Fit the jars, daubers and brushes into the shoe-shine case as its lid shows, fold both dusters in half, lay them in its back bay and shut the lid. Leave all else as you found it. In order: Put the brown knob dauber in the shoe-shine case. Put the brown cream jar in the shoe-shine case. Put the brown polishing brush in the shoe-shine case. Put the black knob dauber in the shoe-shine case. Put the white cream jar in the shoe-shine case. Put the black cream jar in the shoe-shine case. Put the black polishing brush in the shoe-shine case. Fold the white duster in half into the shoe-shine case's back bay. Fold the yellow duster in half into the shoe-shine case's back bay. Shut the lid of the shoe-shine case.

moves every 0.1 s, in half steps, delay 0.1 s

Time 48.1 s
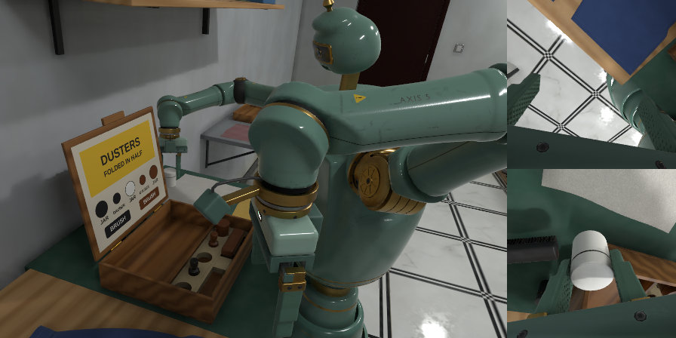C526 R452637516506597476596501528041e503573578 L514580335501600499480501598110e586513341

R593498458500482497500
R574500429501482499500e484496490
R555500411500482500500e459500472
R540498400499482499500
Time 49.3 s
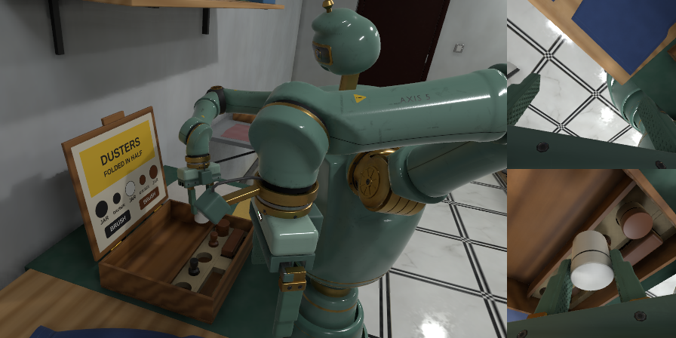C526 R481637462515597480580500560041e477579542 L514580335501600499480501598110e586514342

R519524419497488500500
R513536443500492500500e490520440
R508544466500496500500e497520463
R504530486
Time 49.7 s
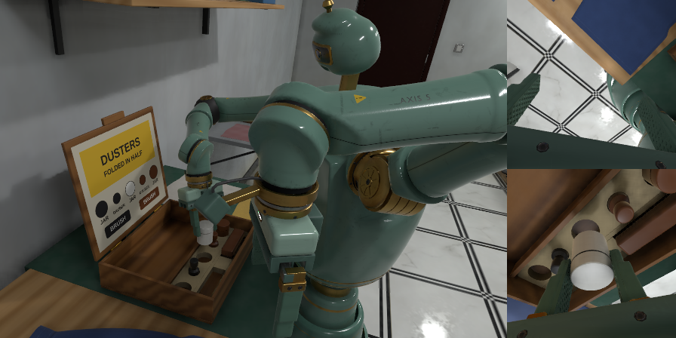C526 R484642447517597482575499566041e474582530 L514580335501600499480501598110e586514342

hold
hold
hold
R500500500
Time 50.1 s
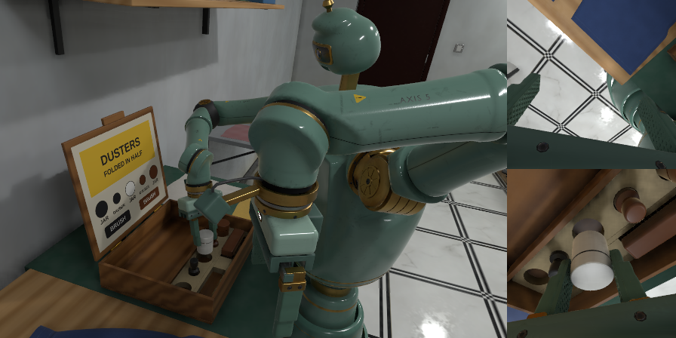C526 R485646445517597481575500566041e474584528 L514580335501600499480501598110e586514342

hold
R500508503
R500524503
R499534501
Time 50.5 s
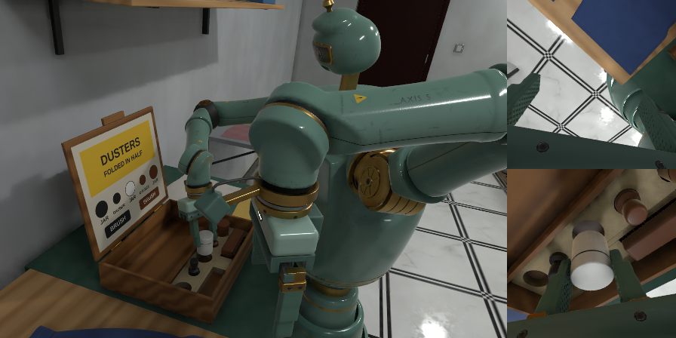C526 R484648446517597481575500566041e474584528 L514580335501600499480501598110e586514342

R500532500
R501530501
R501530501
R500522500
